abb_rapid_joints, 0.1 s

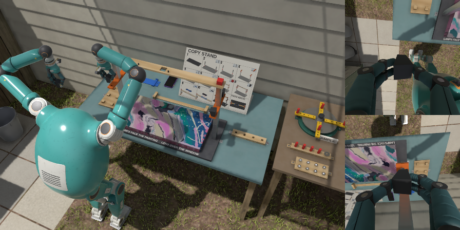R joints 140 44 -81 91 115 -93 -10, 449 10 1124, 13 0 -99, 3 100 1, 25, tips 0 -22 145, 12 20 146, -12 21 146. L joints 136 103 -76 128 -52 106 -30, 307 296 1117, -2 0 -100, 1 -100 0, 26, tips 0 22 145, 12 -21 146, -12 -21 146. Torso joints 424. Base. Camera -672 -947 2346, 60 28 -75, 38 -92 -4
T_ROB_R: MoveAbsJ [140.2,43.8,-80.7,91.4,115.0,-93.1,-9.6], vmax, fine, tool0;
T_ROB_R: g_MoveTo 25.2;
T_ROB_R: Set_thumb [0.0,-21.7,144.9];
T_ROB_R: Set_index [11.5,20.4,146.1];
T_ROB_R: Set_middle [-11.5,20.8,145.8];
T_ROB_L: MoveAbsJ [135.6,103.3,-75.9,128.0,-51.5,106.0,-29.7], vmax, fine, tool0;
T_ROB_L: g_MoveTo 25.5;
T_ROB_L: Set_thumb [0.0,22.0,144.8];
T_ROB_L: Set_index [11.5,-20.6,146.5];
T_ROB_L: Set_middle [-11.5,-20.7,146.4];
Set_torso [424.3];
Set_base [0.0,0.0,0.0];

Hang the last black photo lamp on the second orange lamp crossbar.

T_ROB_R: MoveAbsJ [140.1,43.8,-80.6,91.4,114.9,-93.2,-10.1], vmax, fine, tool0;
T_ROB_R: g_MoveTo 10.2;
T_ROB_R: Set_thumb [0.0,2.7,134.7];
T_ROB_R: Set_index [11.5,-1.9,136.6];
T_ROB_R: Set_middle [-11.5,-1.7,136.1];
T_ROB_L: g_MoveTo 10.9;
T_ROB_L: Set_thumb [0.0,-3.3,134.5];
T_ROB_L: Set_index [11.5,2.2,137.5];
T_ROB_L: Set_middle [-11.5,1.2,137.4];
Set_base [0.0,-0.2,0.0];
